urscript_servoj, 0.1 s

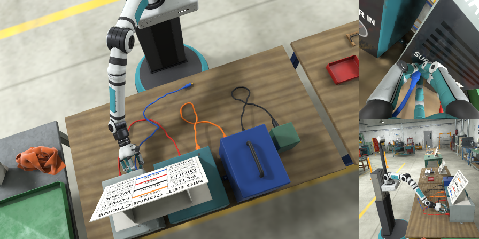R joints 33 77 61 119 39 -34, 835 -342 83, 92 5 -39, -6 -96 -28, 11, tips 0 -11 146, 8 -2 144, 5 10 145, -9 15 145, -18 -8 145. Torso joints 771. Base. Camera 1150 -77 1490, -34 1 -94, 30 95 -10
servoj([0.5779, 1.3501, 1.0683, 2.0759, 0.6735, -0.5851])
rq_move(238)
set_thumb([0.000, -0.011, 0.146])
set_index([0.008, -0.002, 0.144])
set_middle([0.005, 0.010, 0.145])
set_ring([-0.009, 0.015, 0.145])
set_little([-0.018, -0.008, 0.145])
set_torso([0.771])
set_base([0.000, 0.000, 0.0000])

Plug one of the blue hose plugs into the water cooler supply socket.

servoj([0.5785, 1.3424, 1.0836, 2.0904, 0.6815, -0.6029])
rq_move(255)
set_thumb([0.000, 0.002, 0.137])
set_index([-0.008, 0.003, 0.133])
set_middle([-0.004, -0.007, 0.132])
set_ring([0.001, -0.001, 0.134])
set_little([-0.001, 0.000, 0.134])
set_base([0.000, 0.000, 0.0003])
